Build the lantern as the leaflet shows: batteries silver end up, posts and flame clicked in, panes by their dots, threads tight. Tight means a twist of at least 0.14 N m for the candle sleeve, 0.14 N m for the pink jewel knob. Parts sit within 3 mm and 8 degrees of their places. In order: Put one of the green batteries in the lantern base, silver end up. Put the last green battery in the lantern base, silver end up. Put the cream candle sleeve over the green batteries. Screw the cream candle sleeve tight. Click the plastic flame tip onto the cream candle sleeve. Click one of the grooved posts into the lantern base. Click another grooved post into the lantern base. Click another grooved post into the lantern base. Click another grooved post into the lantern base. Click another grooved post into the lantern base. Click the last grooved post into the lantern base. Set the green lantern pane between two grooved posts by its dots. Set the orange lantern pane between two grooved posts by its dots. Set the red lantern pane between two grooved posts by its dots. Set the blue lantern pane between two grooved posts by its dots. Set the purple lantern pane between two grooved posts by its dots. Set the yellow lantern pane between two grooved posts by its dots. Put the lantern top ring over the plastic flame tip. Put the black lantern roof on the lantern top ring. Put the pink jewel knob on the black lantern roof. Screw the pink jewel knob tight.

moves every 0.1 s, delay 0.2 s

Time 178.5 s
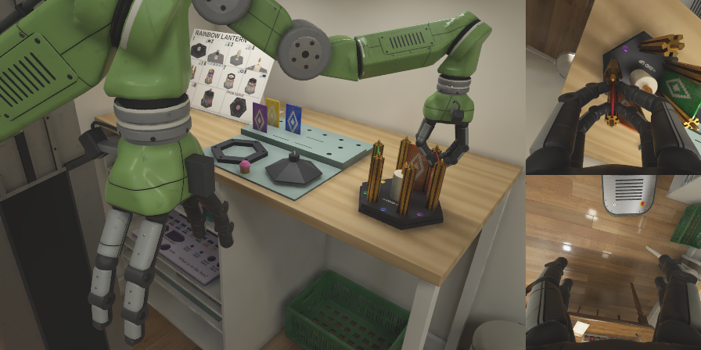C529 R476573329500600500545500589126t518426647i518574647m482574647r482426647e407538348 L593597448501600500403501523006t518511645i518489645m482489646r482510645e516539442

L498467500i500499500r500501500
L498455501t500502501i500499500m500498500r500502500
L492454510500505501500i500498501m500498501r500503501
L483461524500514501500t500503502
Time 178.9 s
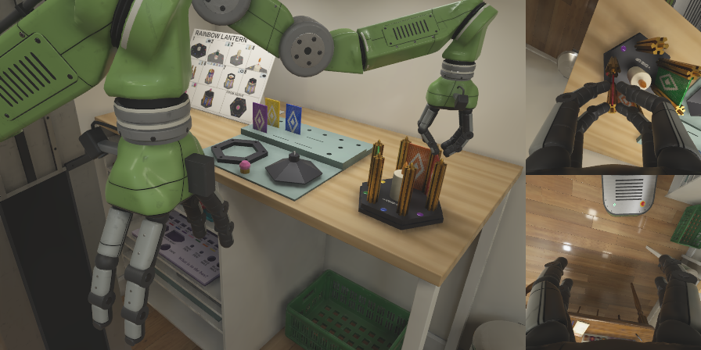C529 R476573329500600500545500589126t518426647i518574647m482574647r482426647e407538348 L593582449501600500403501524009t518512645i518488645m482487646r482512646e517536442

L474476537500521501500i500498501r500502501
L469493545500526501500m500499500
L467504549500528501500t500501500e477504520
L467507549500528501500
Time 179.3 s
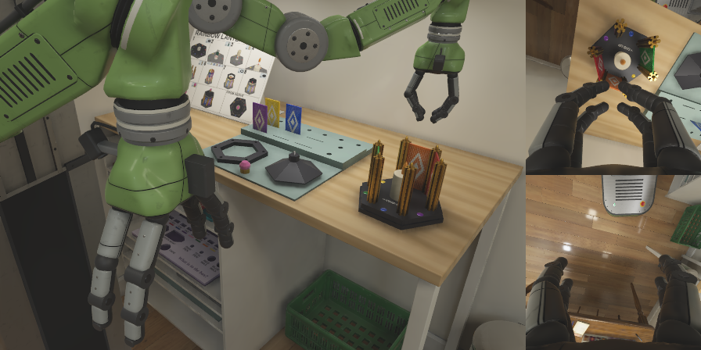C529 R476573329500600500545500589126t518426647i518574647m482574647r482426647e407538348 L582575465501600500416501553013t518514647i518486646m482485647r482514647e511537448

L467507549501528501500
L467508548501528501500
L467507548501529501500
L467507548500528501500
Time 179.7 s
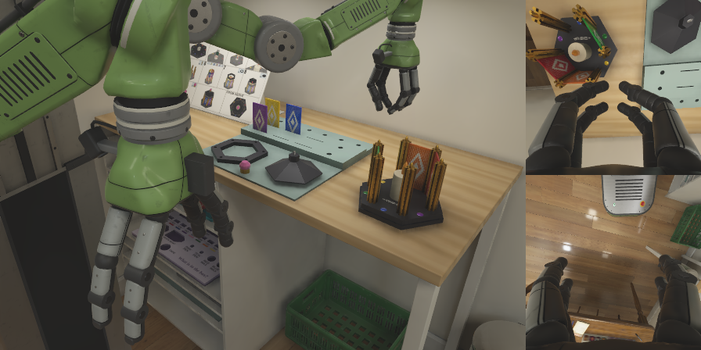C529 R476572329500600500545500589126t518426647i518574647m482574647r482426647e407538348 L567578486501600500445501583014t518515647i518486647m482485647r482514647e501539456

L467507549500528501500
L467507549501528500500
L467507548501527500500
L467507548501527501500
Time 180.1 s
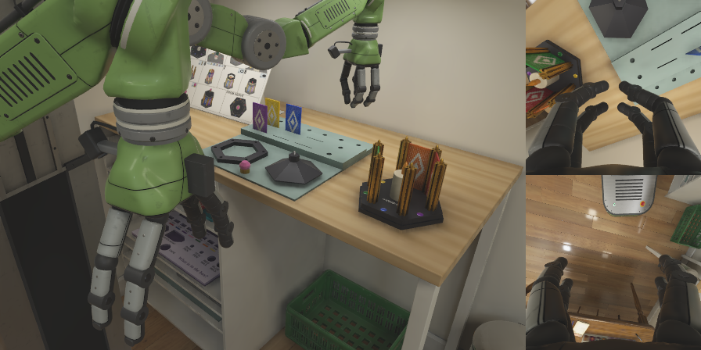C529 R476572329500600500545500589126t518426647i518574647m482574647r482426647e407538348 L555581504501600499479501598014t518515647i518486647m482485647r482514647e493539463

L467507548501528501500
L467507548501528500500
L467507548501528500500
L467507548501528500500
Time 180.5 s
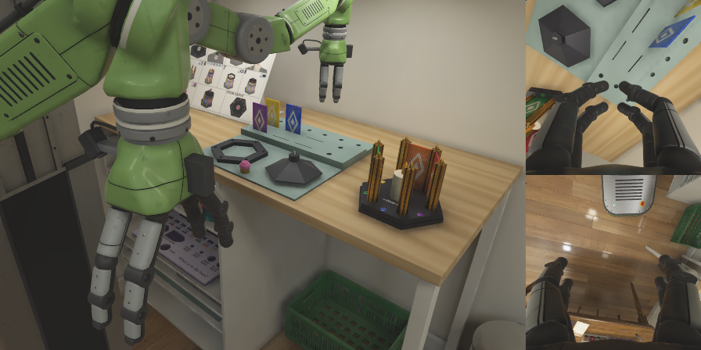C529 R476572329500600500545500589126t518426647i518574647m482574647r482426647e407538348 L540584525500600499520501598014t518515647i518486647m482485647r482514647e487538472

L469508546501528500500
L471512543501528500500
L477515533501521500500
L486517519501510500500
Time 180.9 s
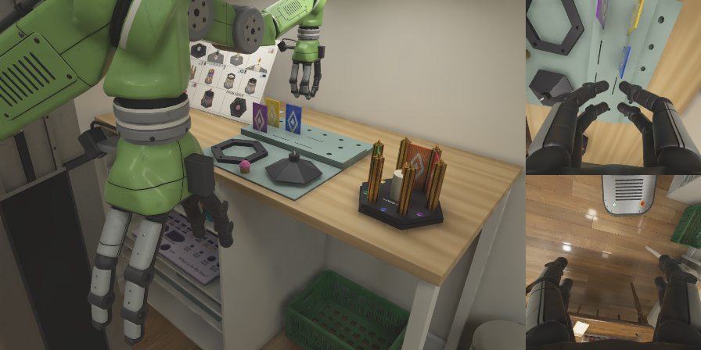C529 R476572329500600500545500589126t518426647i518574647m482574647r482426647e407538348 L527589544500600499559501581014t518515647i518486647m482485647r482514647e483535482

L493514507
hold
L500500499
hold
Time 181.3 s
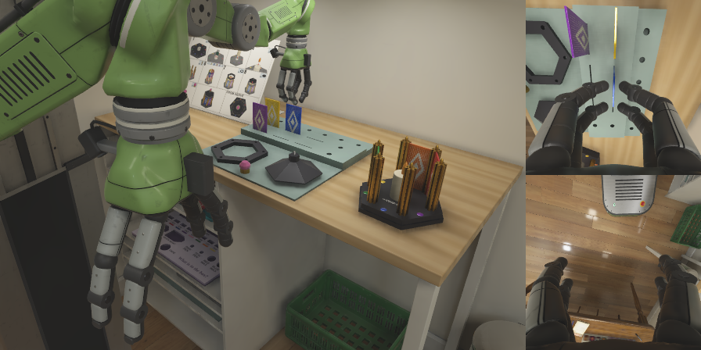C529 R476572329500600500545500589126t518426647i518574647m482574647r482426647e407538348 L523595550500600500566501575014t518515647i518486647m482485647r482514647e482535484

hold
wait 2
L500499499
L500499499
hold
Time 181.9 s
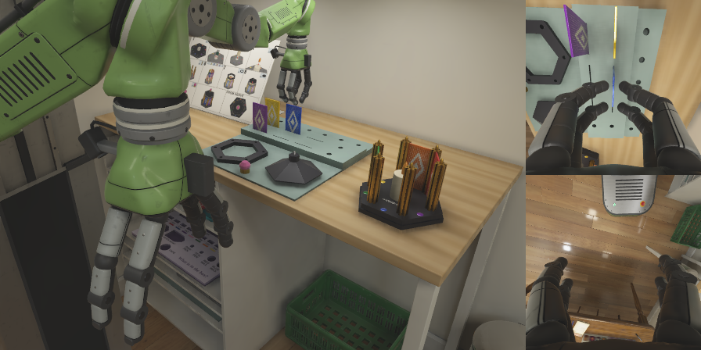C529 R476572329500600500545500589126t518426647i518574647m482574647r482426647e407538348 L523595550500600500565500576014t518515647i518486647m482485647r482514647e482535484

hold
L499505499e500507501
L499510499e500509500
R499500500 L499512499e500506500
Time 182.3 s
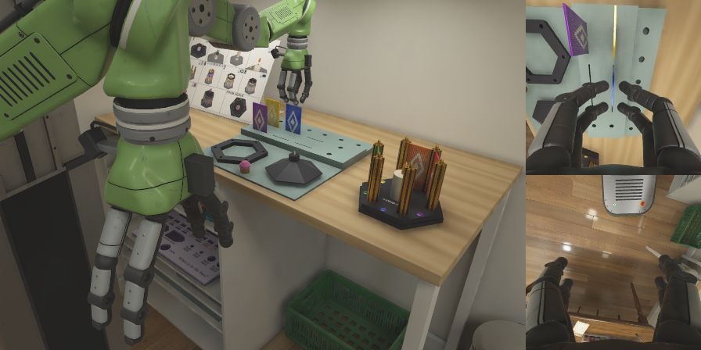C529 R476572329500600500545500589126t518426647i518574647m482574647r482426647e407538348 L523596550500600500565500576014t518515647i518486647m482485647r482514647e482536484

L499510500t500497500i500503500m500503500r500497500
L499508499t500495500i500505500m500505500r500495500
L499504499t500495500i500505500m500505500r500495500
L499501499t500495500i500505500m500505500r500494500
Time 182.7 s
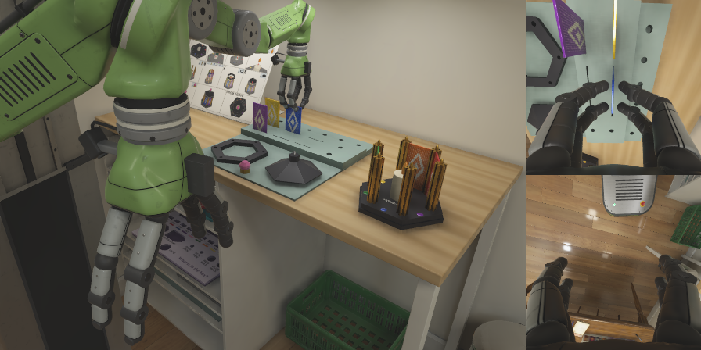C529 R476573329500600500545500589126t518426647i518574647m482574647r482426647e407538348 L523601550500600500565500576007t518511647i518489647m482488647r482511647e482538484

Lt500495500i500505500m500505500r500495500
Lt500495500i500505500m500505500r500495500
Lt500494497i500509496m500509496r500491496
Lt500481489i500528483m500527483r500472483
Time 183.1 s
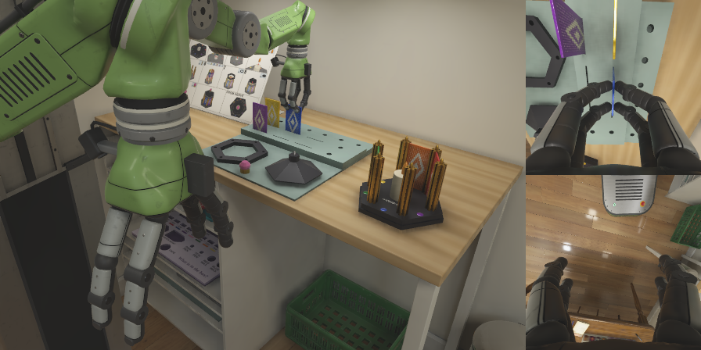C529 R476573329500600500545500589126t518426647i518574647m482574647r482426647e407538348 L523601550500600500565500576000t518507647i518492647m482492647r482507647e482538484

Lt500471479i500542467m500541468r500459467
Lt500468476i500544462m500544463r500456462
Lt500469477m500543464
L499499499i500544463r500457464
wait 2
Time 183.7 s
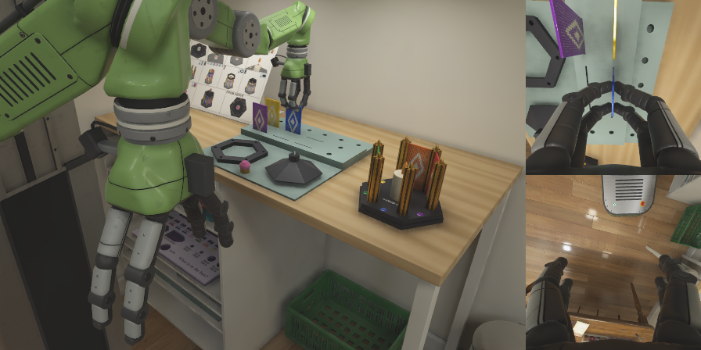C529 R476573329500600500545500589126t518426647i518574647m482574647r482426647e407538348 L523601550500600500565500576000t518505645i518493646m482493646r482505646e482539484

hold
L499487500
L499475499
L499465498
L500459495
L504455484
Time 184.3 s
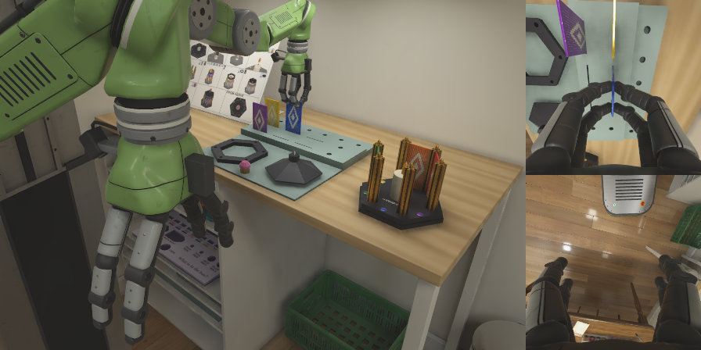C529 R476573329500600500545500589126t518426647i518574647m482574647r482426647e407538348 L523595549500600500566500576000t518505645i518493646m482494645r482505646e482536484

R499500499 L509458470499501500500
L515468457
L519479448
L520486445
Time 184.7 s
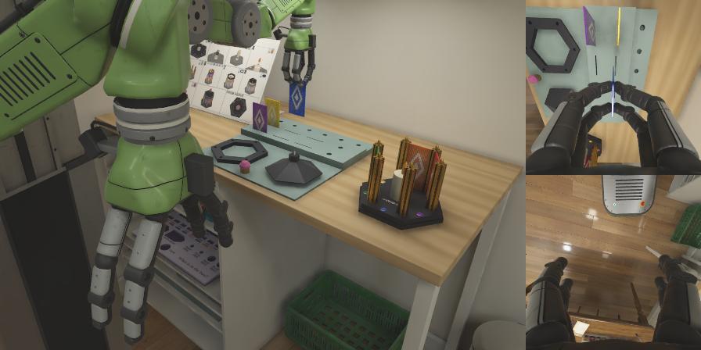C529 R476573329500600500545500589126t518426647i518574647m482574647r482426647e407538348 L527577541501600501566499575000t518505645i518493646m482494645r482505646e483532478

L519487445
L519487445
L519487444
L519488445499501500500
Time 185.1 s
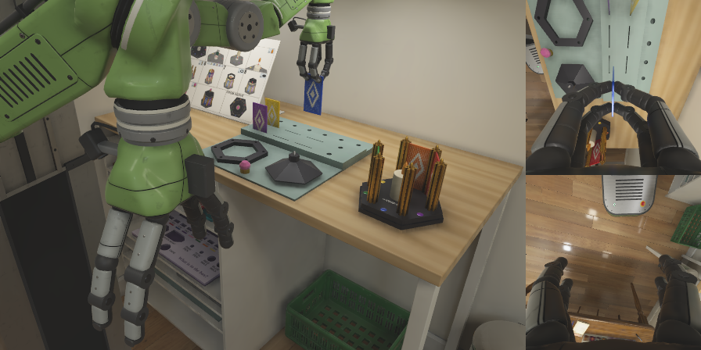C529 R476573329500600500545500589126t518426647i518574647m482574647r482426647e407538348 L536570518501600501566499575000t518505645i518493646m482494645r482505646e483532465

L519487445
L519487444
L519487444
L519487444
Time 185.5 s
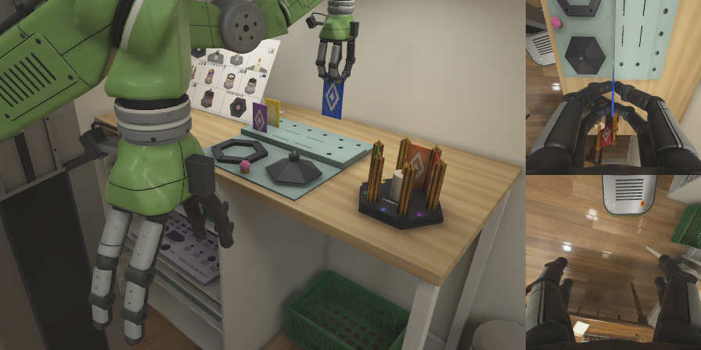C529 R476573329500600500545500589126t518426647i518574647m482574647r482426647e407538348 L547564492501600501567499574000t518505645i518493646m482494645r482505646e485530455

L519487445499501501500
L519487445
L519487445
L518487446
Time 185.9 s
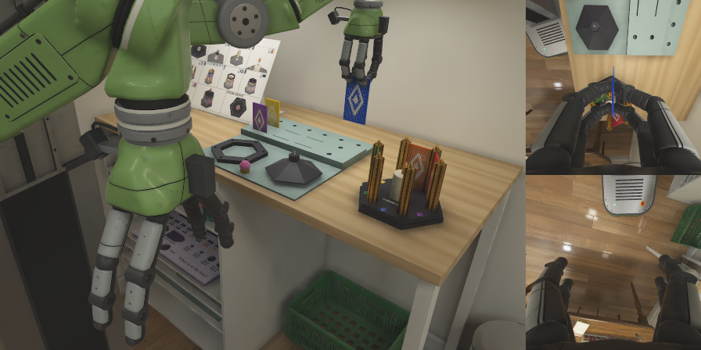C529 R476573329500600500545500589126t518426647i518574647m482574647r482426647e407538348 L555560472500600501567500574000t518505645i518493646m482494645r482505646e488524447

L518489447499501499500
L515500453e512499484
L512512463e509505487
L507519478e504510492
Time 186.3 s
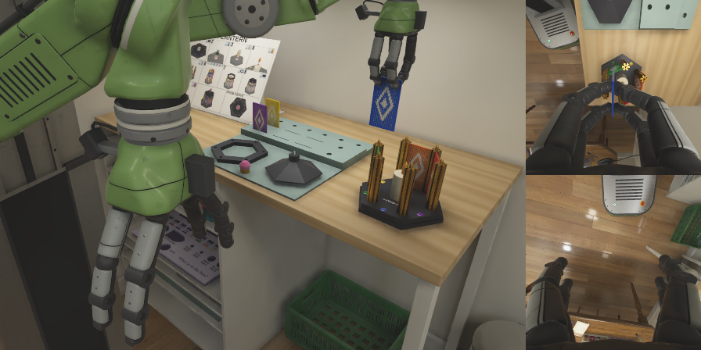C529 R476573329500600500545500589126t518426647i518574647m482574647r482426647e407538348 L566556447500600501568500573000t518505645i518493646m482494645r482505646e494521440

L502520491
L499513498
hold
hold
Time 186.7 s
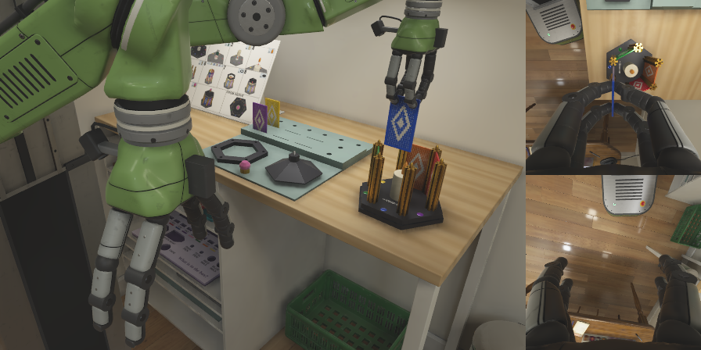C529 R476573329500600500545500589126t518426647i518574647m482574647r482426647e407538348 L568564441500600500568500573000t518505645i518493646m482494645r482505646e495525438

L499499500
L499500500
L499504500500501500500
L500507500500502501500e501498500
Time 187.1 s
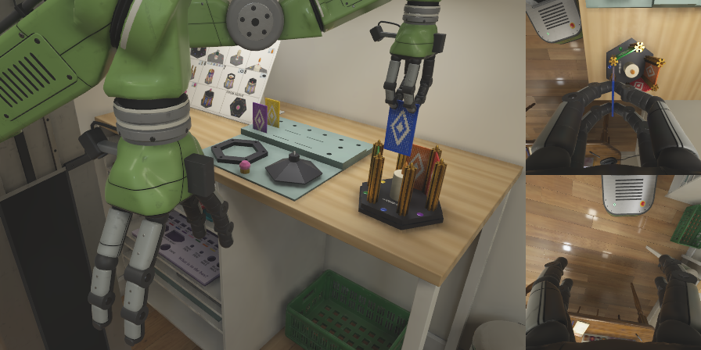C529 R476573329500600500545500589126t518426647i518574647m482574647r482426647e407538348 L568564441500600500568500573000t518505645i518493646m482494645r482505646e495525438

L500507500e501497500
L499506500e500500500
L498506500e499502500
L498503499t500470479i500544462e500502500
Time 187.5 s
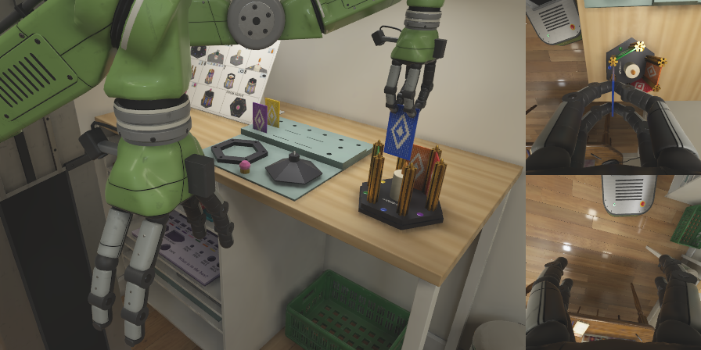C529 R476573329500600500545500589126t518426647i518574647m482574647r482426647e407538348 L568567441499600500569501572000t518505645i518493646m482494645r482505646e495525438

L498501500
hold
L499499500
hold
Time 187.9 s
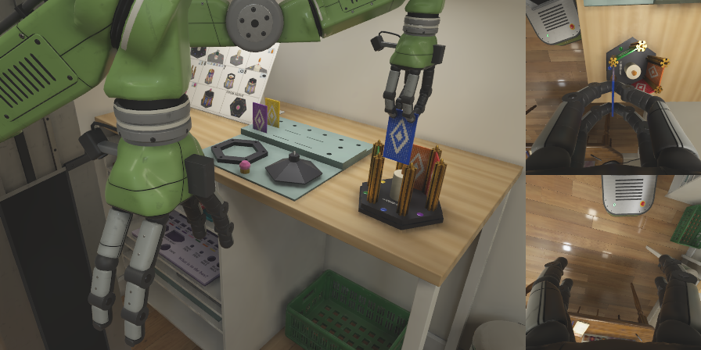C529 R476573329500600500545500589126t518426647i518574647m482574647r482426647e407538348 L568569441499600500569501572000t518505645i518493646m482494645r482505646e494526438

hold
hold
L498499500
L497498500
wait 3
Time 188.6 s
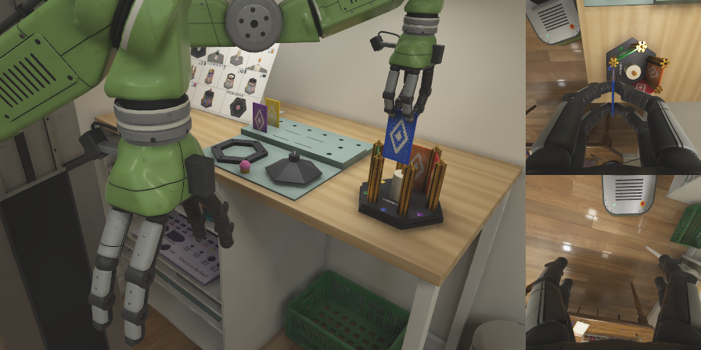C529 R476573329500600500545500589126t518426647i518574647m482574647r482426647e407538348 L568568441499600500569501572000t518505645i518493646m482494645r482505646e494526438

L499500499
L499501499
L499501500
L499502500
L498503500
L498503500
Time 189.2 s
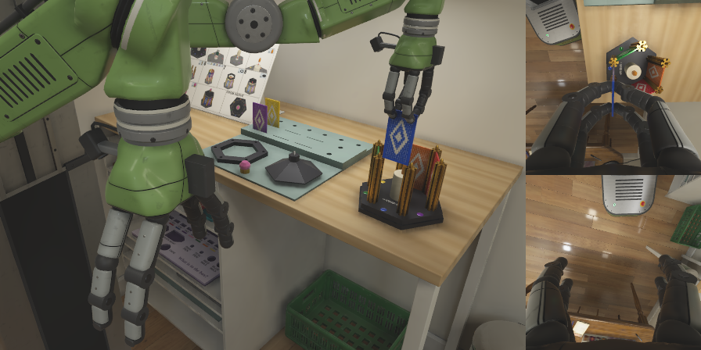C529 R476573329500600500545500589126t518426647i518574647m482574647r482426647e407538348 L568569440499600500569501572000t518505645i518493646m482494645r482505646e494527438

hold
hold
hold
L499506499
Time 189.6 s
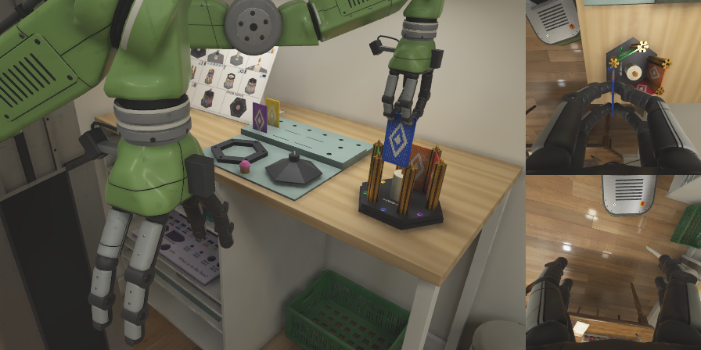C529 R476573329500600500545500589126t518426647i518574647m482574647r482426647e407538348 L568570441499600500569501572000t518505645i518493646m482494645r482505646e494527438

L499514499
L499522500
L499528501
L498531500
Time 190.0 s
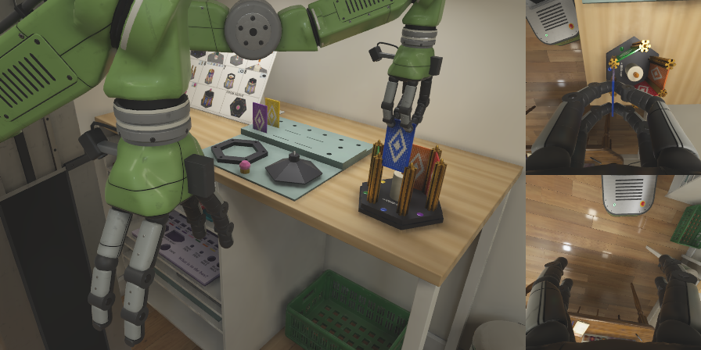C529 R476573329500600500545500589126t518426647i518574647m482574647r482426647e407538348 L568576440499600500569501572000t518505645i518493646m482494645r482505646e494531438

L498531500
L498529500
L498525500
L499519500
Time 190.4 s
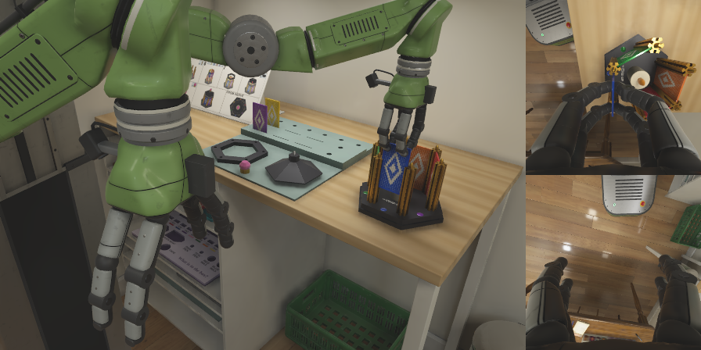C529 R476573329500600500545500589126t518426647i518574647m482574647r482426647e407538348 L568590441499600500569501572000t518505645i518493646m482494645r482505646e492538438

L499513500500500500500t500477485i500537473m500535475r500465475
L499508500t500492496i500514493m500513494r500487494
L498505500t500501500i500500501m500500501r500500501
Lt500501500i500499500m500499500r500501500
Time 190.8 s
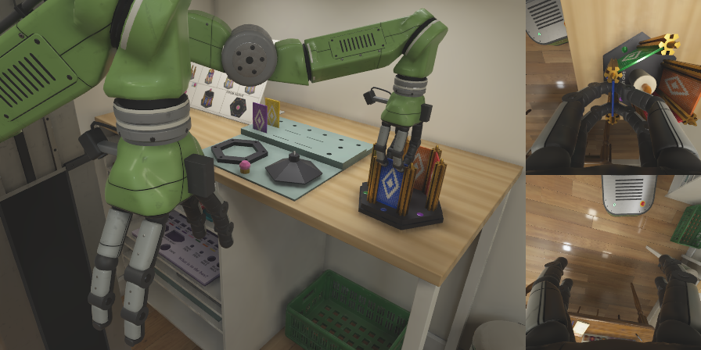C529 R476573329500600500545500589126t518426647i518574647m482574647r482426647e407538348 L568596441498600500569501572000t518506646i518493646m482493646r482506646e492541438

Lt500501500i500499500m500499500r500501500
Lt500501499i500498499m500499499r500501499
Lt500504499i500495499m500496499r500505499
L499500500t500506500i500494500m500494500r500507500
Lm500495500
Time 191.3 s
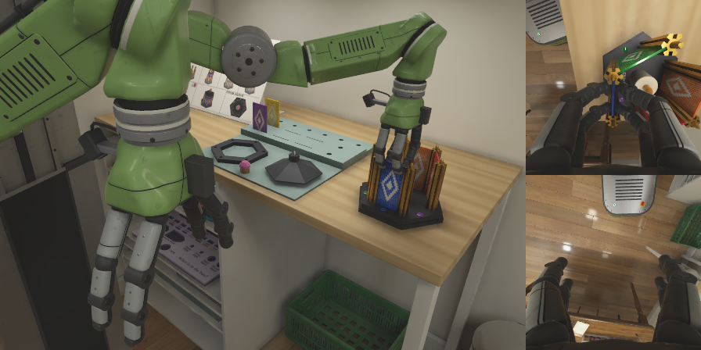C529 R476573329500600500545500589126t518426647i518574647m482574647r482426647e407538348 L568597441499600500569501572003t518509646i518490646m482491646r482509646e492541438

L499498499i500498501m500498501r500503501
L499489499500500499500t500501501
L498476500501500499500
L498461502501500499500
